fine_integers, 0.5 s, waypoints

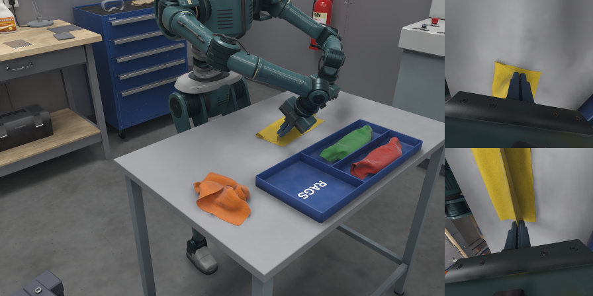R 445 -104 46, -56 -7 -83, 82 10 -56, 2. L 401 137 40, -24 -4 -97, 97 -1 -24, 3. Base. Camera 1201 -1049 665, -65 58 -49, 67 74 -2
44539,-10432,4583,-17711,-20078,6158,195,40091,13718,3969,-21149,-21082,2983,258,0,0,0

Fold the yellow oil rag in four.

44569,-10392,4338,-17700,-20058,6191,0,40148,13720,3723,-21137,-21087,2970,47,-9,-23,-1
